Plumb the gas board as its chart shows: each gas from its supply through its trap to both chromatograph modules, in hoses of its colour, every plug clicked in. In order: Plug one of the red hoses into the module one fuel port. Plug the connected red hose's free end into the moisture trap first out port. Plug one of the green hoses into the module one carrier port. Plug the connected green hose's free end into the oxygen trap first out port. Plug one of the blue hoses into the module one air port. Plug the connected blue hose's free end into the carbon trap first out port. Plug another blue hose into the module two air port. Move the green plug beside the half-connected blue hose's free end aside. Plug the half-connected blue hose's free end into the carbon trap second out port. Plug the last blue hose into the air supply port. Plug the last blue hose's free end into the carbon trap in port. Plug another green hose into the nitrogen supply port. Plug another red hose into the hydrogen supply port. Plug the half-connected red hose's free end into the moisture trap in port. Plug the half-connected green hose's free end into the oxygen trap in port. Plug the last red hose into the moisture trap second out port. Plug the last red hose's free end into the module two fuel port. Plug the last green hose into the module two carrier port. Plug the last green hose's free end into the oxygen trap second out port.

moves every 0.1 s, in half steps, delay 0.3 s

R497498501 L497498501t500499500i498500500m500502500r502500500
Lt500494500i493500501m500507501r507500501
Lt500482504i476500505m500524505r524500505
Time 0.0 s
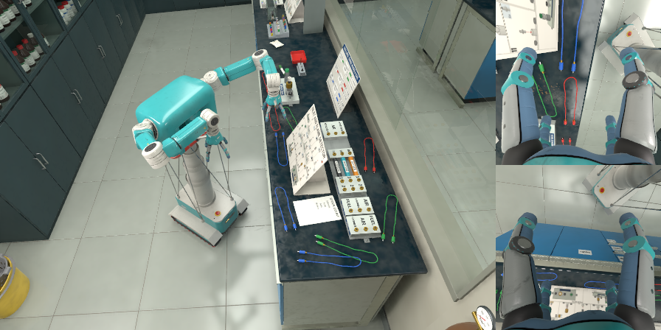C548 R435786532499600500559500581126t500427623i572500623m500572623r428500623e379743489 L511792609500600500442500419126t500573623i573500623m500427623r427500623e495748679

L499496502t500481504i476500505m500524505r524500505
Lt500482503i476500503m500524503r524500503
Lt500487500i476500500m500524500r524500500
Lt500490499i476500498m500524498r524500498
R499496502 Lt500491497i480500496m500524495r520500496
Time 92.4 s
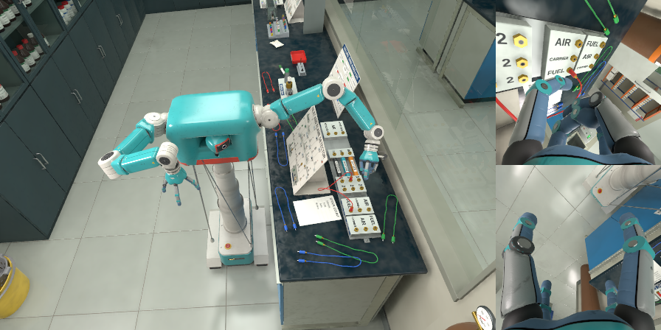C548 R407762448499600501600501503126t500427623i572500623m500572623r428500623e341734458 L615805488483572433590484459000t500484598i520500623m500516574r480500623e576719546

B565501499
B563501499
B558501499
B552501498
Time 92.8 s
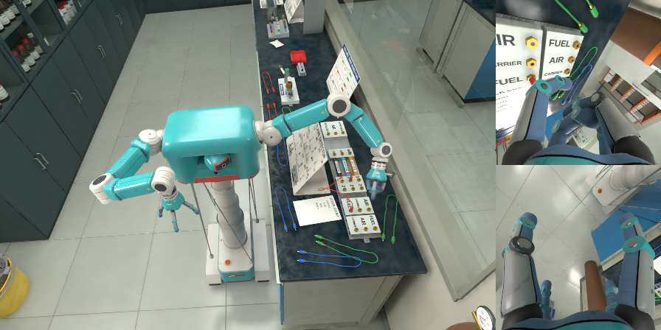C548 R409762417499600501600501504126t500427623i572500623m500572623r428500623e343734428 L617805460483572433590484460000t500484598i520500623m500516573r480500623e577719518

B545501498
B538500498
B529500497
B519500498
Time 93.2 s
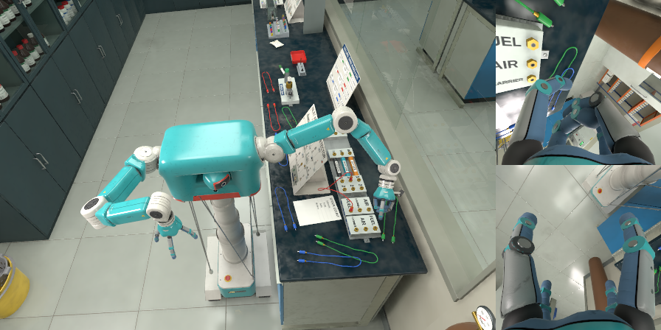C548 R410762393499600501600501505126t500427623i572500623m500572623r428500623e345734404 L618805436483572433590484460000t500484597i520500623m500516574r480500623e578719496

B510500498
hold
hold
hold
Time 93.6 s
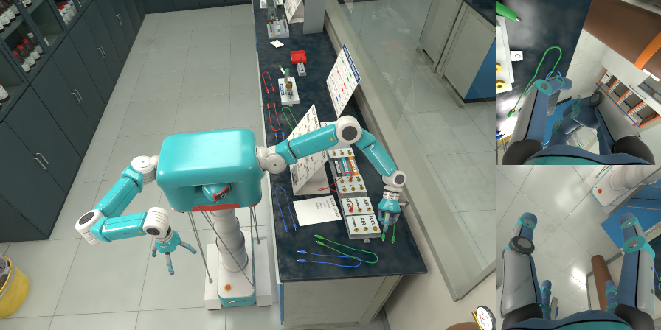C548 R411762381499600501600501505126t500427623i572500623m500572623r428500623e345734395 L619805425483573433590484460000t500484598i520500623m500516573r480500623e579719486

hold
hold
hold
L507502509498508490500
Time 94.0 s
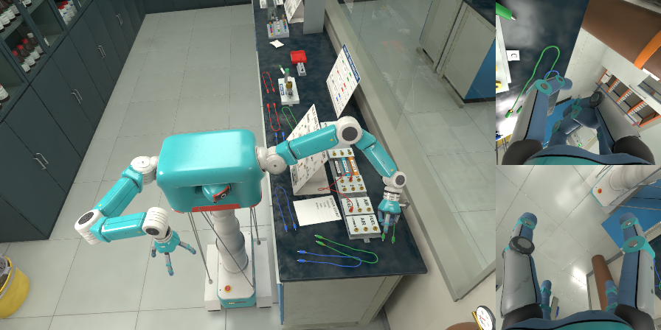C548 R411762382499600501600501504126t500427623i572500623m500572623r428500623e345734395 L619805425483572433590484460000t500484597i520500623m500516574r480500623e579719486

L515508515497518481500
L523512518496526472500
L527516522497532466500
L531520528495538461500
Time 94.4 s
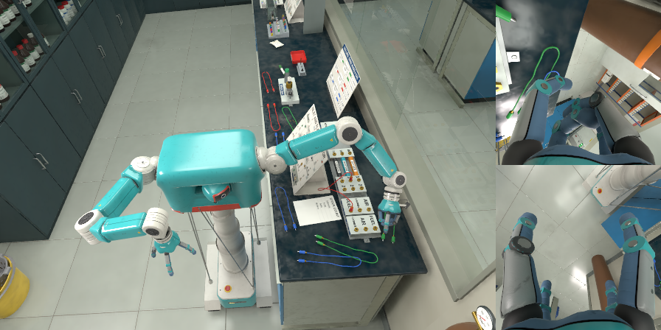C548 R411762382499600501600501504126t500427623i572500623m500572623r428500623e345734395 L620806426484572433587479456000t500484598i520500623m500516573r480500623e579720486

L534522534494542456500
L537524535495544455500
L541526537496546453500
L541528537497544455500
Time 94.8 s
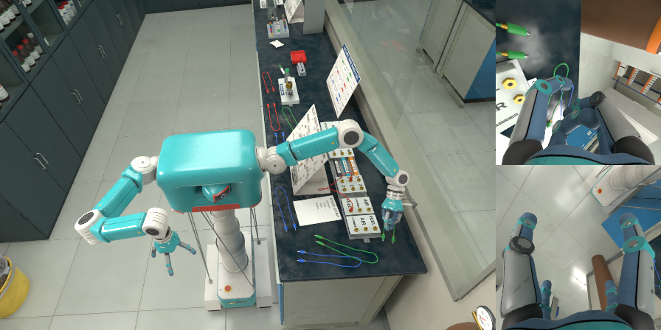C548 R411762382499600501600501505126t500427623i572500623m500572623r428500623e345734395 L626810431486574435565457437000t500484598i520500623m500516573r480500623e581725484

L540532539497542455500
L535544530498542458500
L529554523498538462500
L521560511499524478500
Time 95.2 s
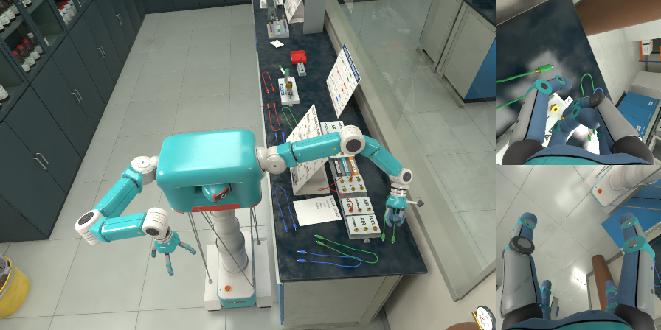C548 R411762382499600501600501504126t500427623i572500623m500572623r428500623e345734395 L636817440491577437517439423000t500484597i520500623m500516573r480500623e584733482

L511560500
L503552493
L499540491501500498500
L498520495
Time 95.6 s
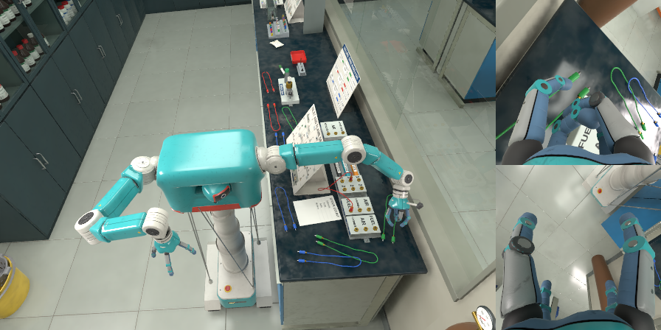C548 R411762382499600501600501504126t500427623i572500623m500572623r428500623e345734395 L641829443492578438491438422000t500484598i520500623m500516573r480500623e585748480

hold
hold
hold
hold
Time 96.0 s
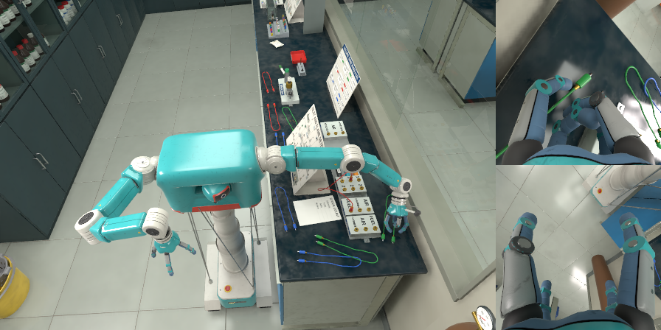C548 R411762382499600501600501504126t500427623i572500623m500572623r428500623e345734395 L641836442492578438490438422000t500484597i520500623m500516573r480500623e585753479

L501498498
hold
hold
hold
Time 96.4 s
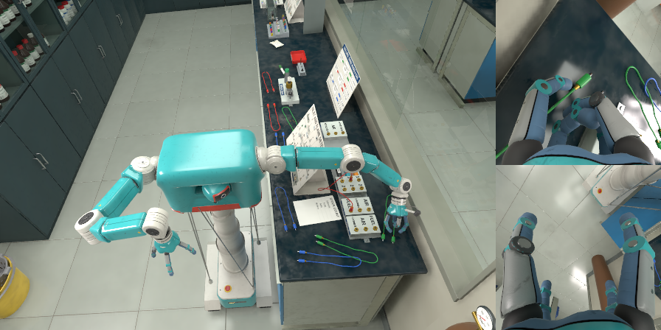C548 R411762382499600501600501504126t500427623i572500623m500572623r428500623e345734395 L641836441493578438491438422000t500484598i520500623m500516573r480500623e585753479

L497500497500502500500
L495504491
L494510489498504499500
L494516493
L497518497499502502500
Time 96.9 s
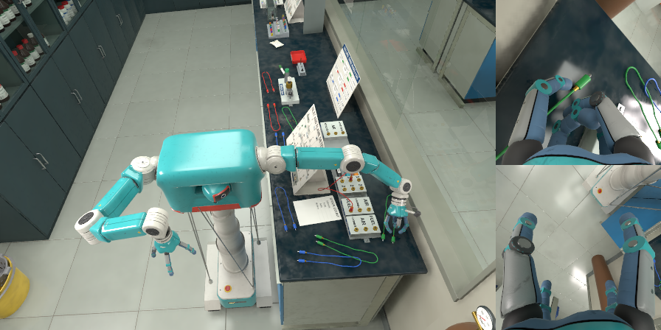C548 R411762382499600501600501504126t500427623i572500623m500572623r428500623e345734395 L640837440492578439490438422000t500484597i520500623m500516573r480500623e585754478

L498518499500502500500
L498516499500502500500
L500512500
hold
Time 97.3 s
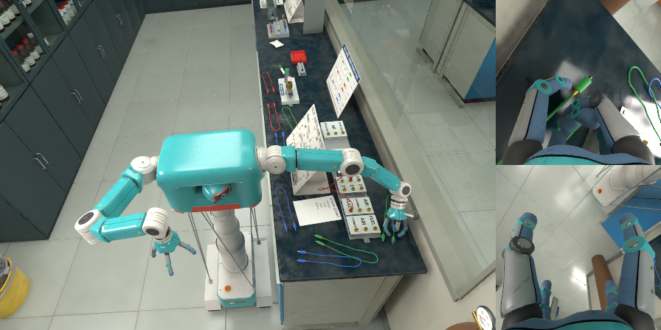C548 R411762382499600501600501504126t500427623i572500623m500572623r428500623e345734395 L640841439491578438488438423000t500484597i520500623m500516573r480500623e585758477

L499502502
hold
hold
L499500502r500500499
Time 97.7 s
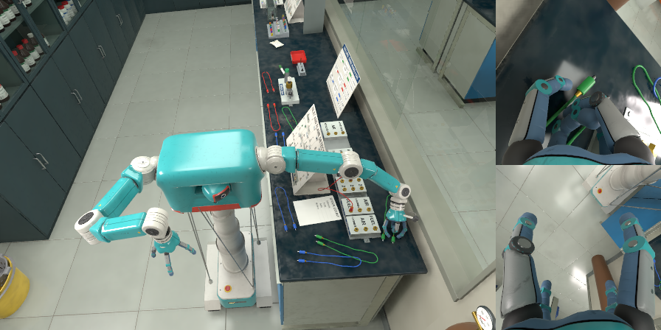C548 R411762382499600501600501504126t500427623i572500623m500572623r428500623e345734395 L640842439490578438488437423000t500484598i520500623m500516573r480500623e585761477

L499496502
hold
hold
Li492500500r509500501
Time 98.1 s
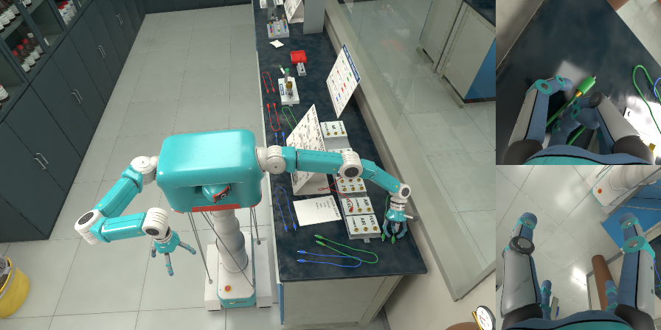C548 R411762382499600501600501504126t500427623i572500623m500572623r428500623e345734395 L640842439490578438488437423000t500484597i520500623m500516573r480500623e585761477

Li490500501r510500501
Li490500500r510500500
Li490500500r508500500
Li490500499r505500499
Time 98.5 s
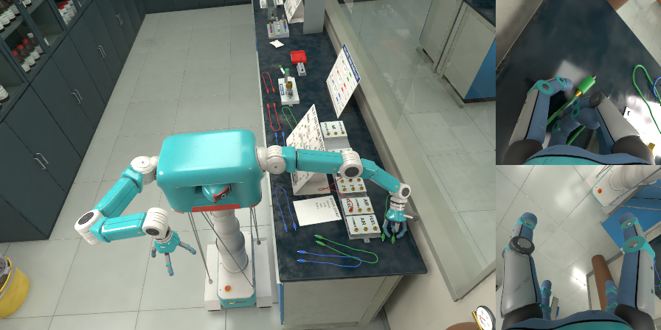C548 R411762382499600501600501504126t500427623i572500623m500572623r428500623e345734395 L640842439490578438488437423000t500484598i516500624m500516573r485500624e585760477

Li489500498r505500499
Li487500495r507500498
Li488500493r509500497
Li493500495r512500495
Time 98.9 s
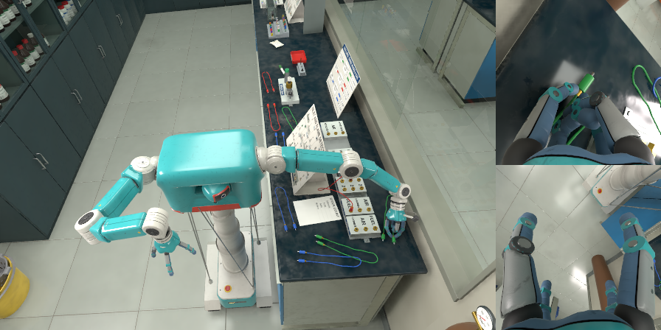C548 R411762382499600501600501504126t500427623i572500623m500572623r428500623e345734395 L640842439490578438488437423000t500484597i507500625m500516573r490500624e585760477

Li499500497r515500492
Li503500499r516500490
Li503500499
Li500500497
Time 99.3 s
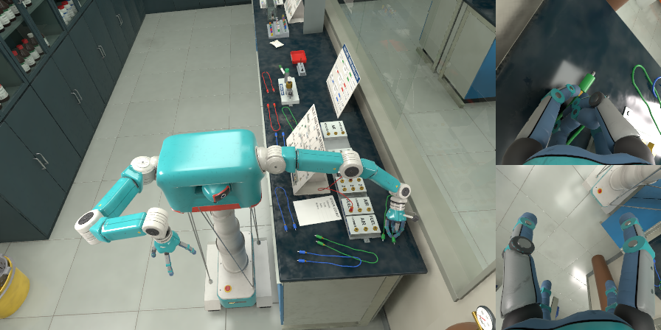C548 R411762382499600501600501504126t500427623i572500623m500572623r428500623e345734395 L640842439490578438488437423000t500484597i508500624m500516573r493500624e585760477

hold
L499492502i492500498r491500505
L499484502r484500508
L500472500r478500509
